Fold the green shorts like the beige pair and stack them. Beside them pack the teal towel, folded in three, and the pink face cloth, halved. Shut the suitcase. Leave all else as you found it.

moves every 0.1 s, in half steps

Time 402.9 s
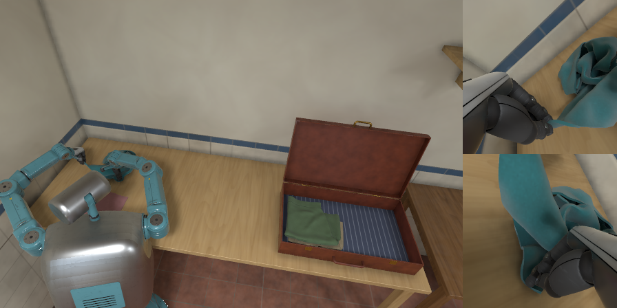C542 R344832556511597479457524587000t511551620i520539621m505556626e411765509 L299800555500600508501508400000t515458624i521448626m505459622e263762464

R503508489t508522488
R507508487
R509508484m500488494
R510508481
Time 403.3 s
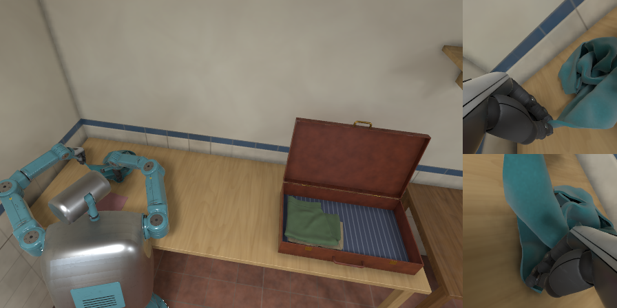C542 R345832553511597479457524587000t511552620i520539621m504556626e414764509 L299800555500600508501508400000t515458624i521448626m505459622e263762464

R510508481
R510506481
R511506483e514486501
R513506482
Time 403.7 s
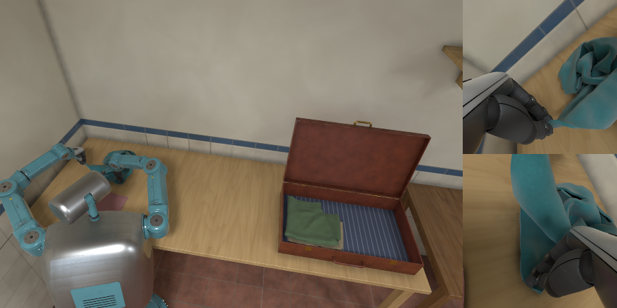C542 R347832550511597479457524587000t510552620i520539621m504556625e417761509 L299800555500600508501508400000t515458624i521448626m505459622e263762464

R512506480
R510506481
R510506481
R510506481
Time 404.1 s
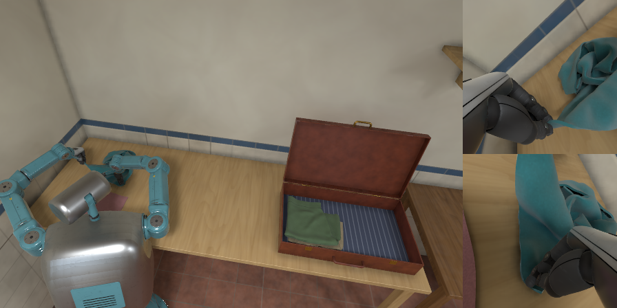C542 R349832546511597479457524587000t510552620i520539621m504556625e420759510 L299800555500600508501508400000t515458624i521448626m505459622e263763464

R509506484
R509506486
R508506489
R504506491
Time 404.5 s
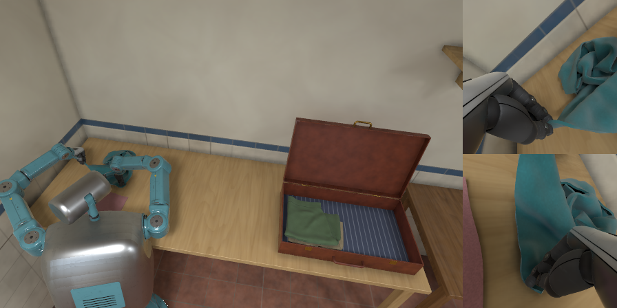C542 R351832544511597479457524587000t510552620i520539621m504556625e422757510 L299800555500600508501508400000t515458624i521448626m505459622e263763464

R503506494
hold
hold
hold
R501502497t508518491i499492495m501490495
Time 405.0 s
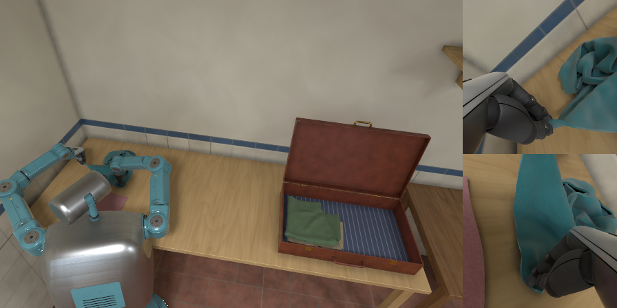C542 R351832544511597479457524587000t510552620i520539621m504556625e422757510 L299800555500600508501508400000t515458624i521448626m505459622e263763464

R503498496t506499499i501508502m501502498
R504492498t504477504i502530505m500512500
R504484498t503469505i502535505m500516500
R504480498i501533504m500515500
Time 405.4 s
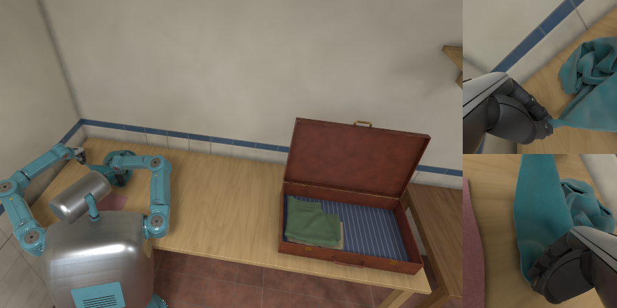C542 R352830543511597478457525587013t513536623i522562626m504566625e423756510 L299800555500600508501508400000t515458624i521448626m505459622e263763464

R504480495501500502500t502479502i499516500m500513500
R505482497506498503500m500507500
R504482495513496507500
R506484494514494509500i500501500
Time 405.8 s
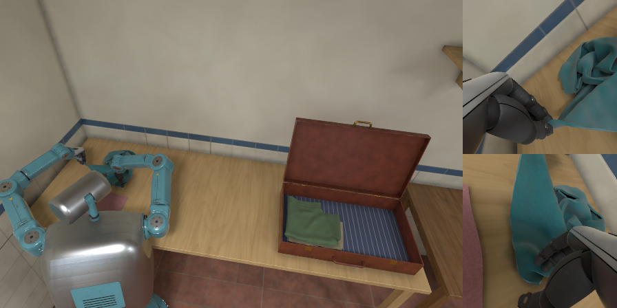C542 R352827543510598481456521587046t515517625i521577626m504578625e426753509 L299800555500600508501508400000t515458624i521448626m505459622e263763464

R506484494514494509500
R504486495515496508500
R503488494516496509500
R505490493516494509500
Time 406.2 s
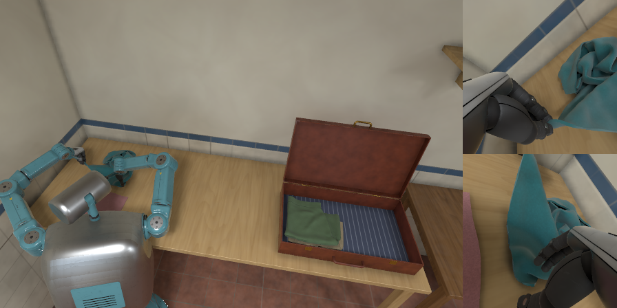C542 R353823542503600495451506587048t515515625i521578626m504578625e432749508 L298800555500600508501508400000t515458624i521448626m505459622e263763464

R506492494514494509500e520484494
R504492495513496507500e515486494
R503494494510496506500 L500500500
R503498496507496505500
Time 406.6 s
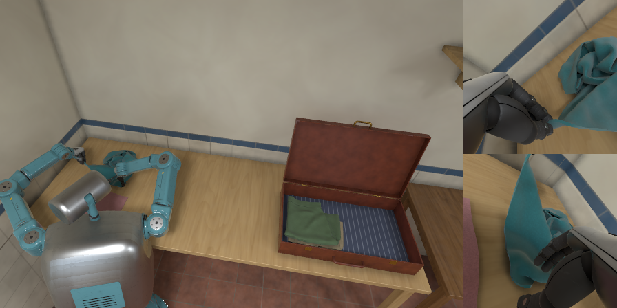C542 R354822541497600504448495585048t515515625i521578626m504578625e435747507 L299800555500600508501508400000t515458624i521448626m505459622e263762464

R502500499506498503500
hold
hold
hold
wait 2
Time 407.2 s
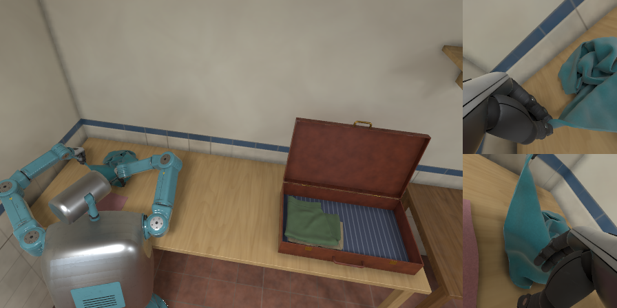C542 R354822541496600507447492584048t515515625i521578626m504578625e437747507 L299800555500600508501508400000t515458624i521448626m505459622e263762464

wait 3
R498502501501498502500t500503500i500497500m500498500
R499504503t501504499i500498500m500499500
R497508504501496502500t501510498i500494499m500497499
R497512506503496501500t500502500i500498500m501500500
